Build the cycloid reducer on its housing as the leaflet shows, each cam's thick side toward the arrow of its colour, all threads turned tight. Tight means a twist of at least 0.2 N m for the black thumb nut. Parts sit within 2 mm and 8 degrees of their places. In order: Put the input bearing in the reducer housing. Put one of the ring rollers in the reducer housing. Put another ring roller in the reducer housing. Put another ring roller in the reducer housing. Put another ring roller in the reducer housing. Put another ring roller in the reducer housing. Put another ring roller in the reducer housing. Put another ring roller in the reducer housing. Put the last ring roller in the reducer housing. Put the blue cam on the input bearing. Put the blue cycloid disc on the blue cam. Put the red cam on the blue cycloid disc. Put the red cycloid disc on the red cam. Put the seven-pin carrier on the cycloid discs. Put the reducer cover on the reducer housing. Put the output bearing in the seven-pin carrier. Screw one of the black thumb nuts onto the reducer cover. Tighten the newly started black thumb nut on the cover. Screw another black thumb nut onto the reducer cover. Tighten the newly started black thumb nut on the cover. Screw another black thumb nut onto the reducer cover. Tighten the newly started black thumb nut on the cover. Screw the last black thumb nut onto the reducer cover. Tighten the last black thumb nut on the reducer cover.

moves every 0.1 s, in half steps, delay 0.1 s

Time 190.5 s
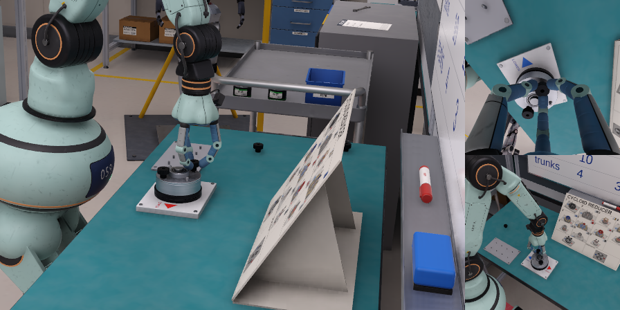C520 R486641632500600500527500404018t500483646i515508646m485510646e449506661

R498500499500620500500t502513494
R498500499500620500500t502513494
R498500499500618500500t502513494
R497500501501618498500t502513494
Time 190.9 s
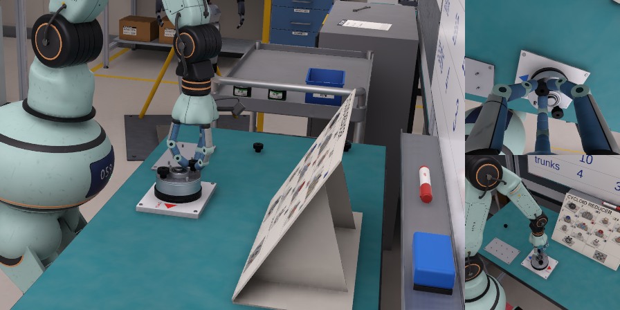C520 R486641632500600500451500413018t500483646i515508646m485509646e449506661

R497500501501620498500t502513494
R498500499500620500500t502513494
R500500500502618501500t501507497i491497496m508494496
R499498502500618500500t500501500i501500500m501500500
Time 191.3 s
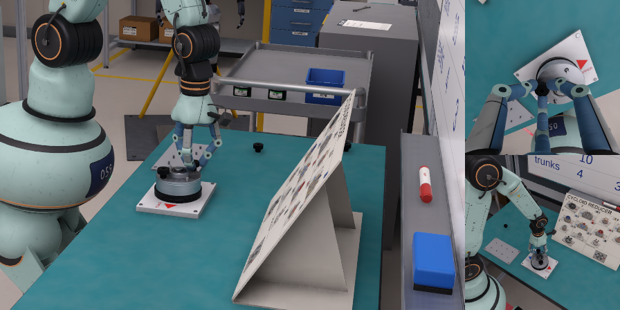C520 R486641632500600500401501484018t500482646i514508646m485509646e449506661

R499496502500566500500t500498500i502501500m499501500
R500492500500470500500t500496500i503502500m497501500
R500492500499404502500
R500496500499384502500t500499500
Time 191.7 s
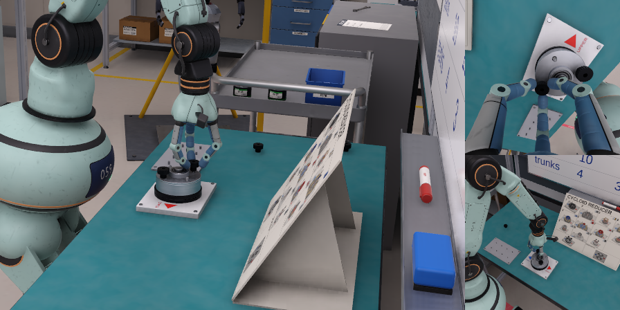C520 R486640632501600500402501522024t500480646i517509646m483510646e448505661

R500500500500380500500i502502500
R500500500500382500500t500499500m499501500
R500500500500382500500
R500500500500382500500
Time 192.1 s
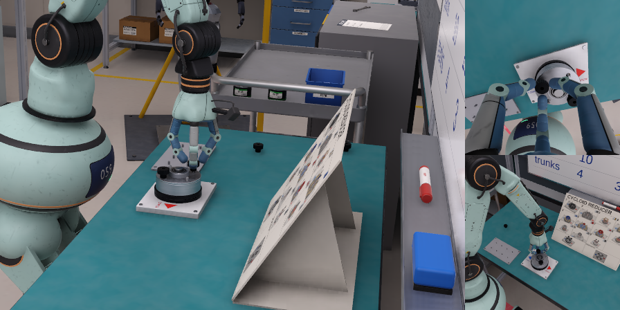C520 R486640632500600500422500438028t500478646i519511646m481511646e448505661

R501500498500380500500m499500500
R500500500500380500500
R500500500500382500500
R500500500500382500500
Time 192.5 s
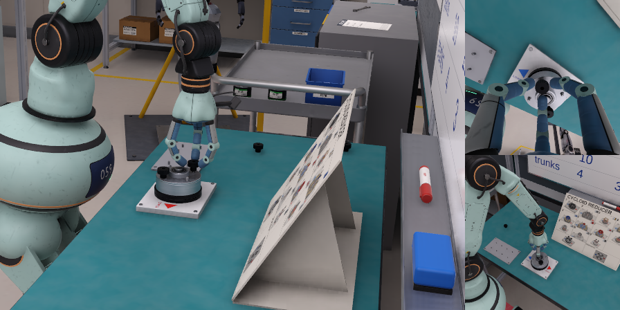C520 R486640632500600500510500401029t500477646i520511646m480511646e448505662

R500500500500380500500
R500500500500382500500
R500500500499382502500
R500500500499380502500
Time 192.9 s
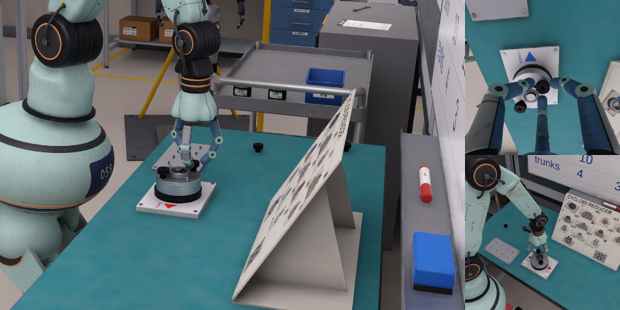C520 R486640632500600500578500437029t500477646i520511646m480511646e448505662

R500500500500382500500
R500500500500382500500
R500500500500382500500
R500500500500382500500
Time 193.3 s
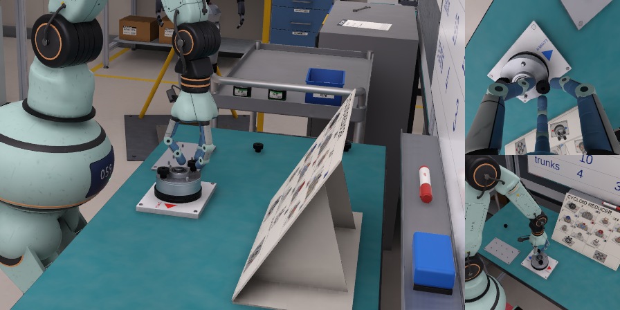C520 R486640632500600500594500533029t500477646i520511646m480511646e448505662

R500500500500382500500
R500500500499382502500
R500500500499380502500
R500500500500382500500
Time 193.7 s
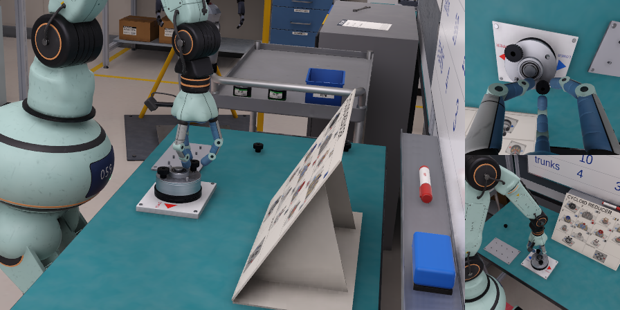C520 R486640632500600500544500590029t500477646i520511646m480511646e448505662

R500502500500380500500
R500506500500382500500
R500506500500408500500t500505500i496498500m504498500
R500506500500458500500
